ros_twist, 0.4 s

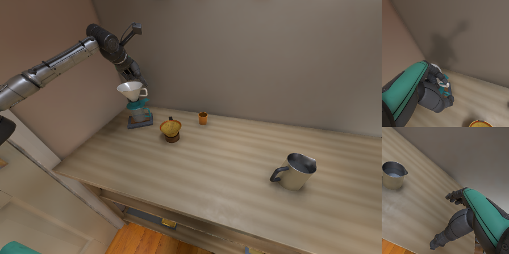R 364 -432 232, 0 0 -100, 100 0 0, 96, tips 15 -12 123, 21 106 124, 4 106 125, -13 107 122, -28 104 102. L 653 383 253, 25 -32 -92, -73 -68 4, 18, tips 15 -24 124, 15 -70 126, 6 -44 74, -10 -40 66, -21 -39 60. Base. Head 15 33. Camera 144 24 479, 73 23 -64, 26 -96 -4

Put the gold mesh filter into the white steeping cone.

right_twist: {linear: {x: 0.000, y: 0.000, z: 0.000}, angular: {x: 0.00, y: 0.00, z: 0.00}}
right_gripper: {position: 0.096}
right_thumb: {thumb_x: 0.000, thumb_y: 0.000, thumb_z: 0.000}
right_index: {index_x: 0.000, index_y: 0.000, index_z: 0.000}
right_middle: {middle_x: 0.000, middle_y: 0.000, middle_z: 0.000}
right_ring: {ring_x: 0.000, ring_y: 0.000, ring_z: 0.000}
right_little: {little_x: 0.000, little_y: 0.000, little_z: 0.000}
left_twist: {linear: {x: -0.032, y: -0.138, z: -0.161}, angular: {x: 0.00, y: 0.01, z: -0.52}}
left_gripper: {position: 0.018}
left_thumb: {thumb_x: 0.000, thumb_y: 0.000, thumb_z: 0.000}
left_index: {index_x: 0.000, index_y: 0.000, index_z: 0.000}
left_middle: {middle_x: 0.000, middle_y: 0.000, middle_z: 0.000}
left_ring: {ring_x: 0.000, ring_y: 0.000, ring_z: 0.000}
left_little: {little_x: 0.000, little_y: 0.000, little_z: 0.000}
cmd_vel: {linear: {x: 0.000, y: 0.000}, angular: {z: 0.000}}
head: {pan: 0.00, tilt: 0.00}
